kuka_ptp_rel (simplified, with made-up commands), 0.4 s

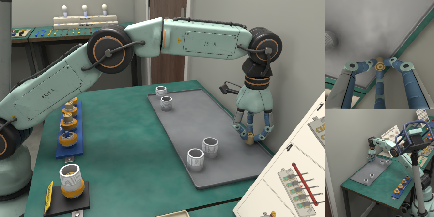R joints 15 35 46 5 82 -18, 638 -148 35, 6 1 -100, 100 5 6, 18, tips 0 -16 146, 15 9 146, -15 10 146. Torso joints 23. Base. Camera 237 -691 444, 23 86 -46, 97 -26 0

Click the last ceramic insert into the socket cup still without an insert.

PTP_REL {A1 0.41, A2 -8.16, A3 9.00, A4 0.42, A5 -0.64, A6 -6.22}
GRIP(3.3)
